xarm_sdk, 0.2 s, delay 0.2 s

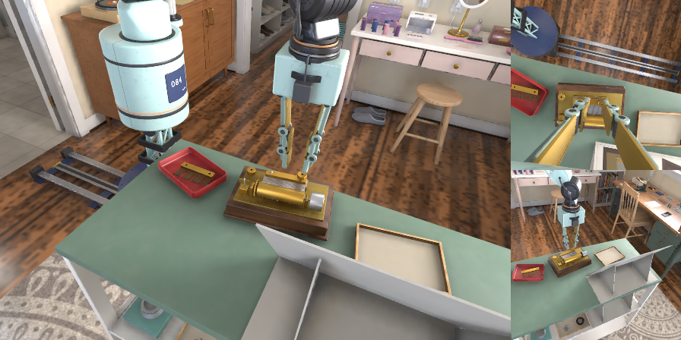R 741 -397 126, 0 0 -100, 100 7 0, 32. Base. Camera 872 -965 576, -29 71 -65, 91 41 4
arm.set_servo_cartesian([741.4, -397.3, 126.0, 179.8, 0.0, 93.9])
arm.set_gripper_position(157)
base.move(0.0, 0.0, 0.0)

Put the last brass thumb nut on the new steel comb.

arm.set_servo_cartesian([703.7, -400.9, 125.6, 180.2, 0.1, 128.5])
base.move(-0.1, 0.0, 0.0)
